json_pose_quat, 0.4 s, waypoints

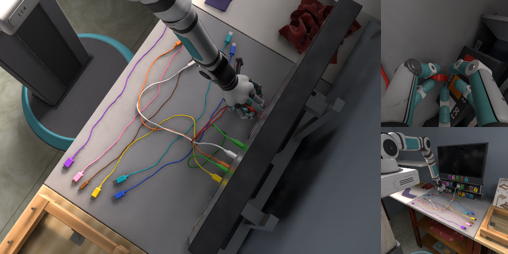R 739 163 27, 61 7 -79, 70 -51 50, 36, tips 0 -26 146, 24 -8 147, 15 21 146, -15 21 147, -25 -8 147. Base. Camera 748 -245 1274, -11 19 -98, 85 53 1
{"arm": {"position": [0.739, 0.163, 0.027], "rotation": [0.131, 0.816, 0.477, 0.298], "gripper": 0.036, "thumb": [0.000, -0.026, 0.146], "index": [0.024, -0.008, 0.147], "middle": [0.015, 0.021, 0.146], "ring": [-0.015, 0.021, 0.147], "little": [-0.025, -0.008, 0.147]}, "base": [0.000, 0.000, 0.000]}

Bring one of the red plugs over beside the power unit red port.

{"arm": {"position": [0.739, 0.164, 0.030], "gripper": 0.037, "thumb": [0.000, -0.026, 0.147], "index": [0.025, -0.009, 0.147], "middle": [0.016, 0.022, 0.146], "little": [-0.026, -0.008, 0.147]}}
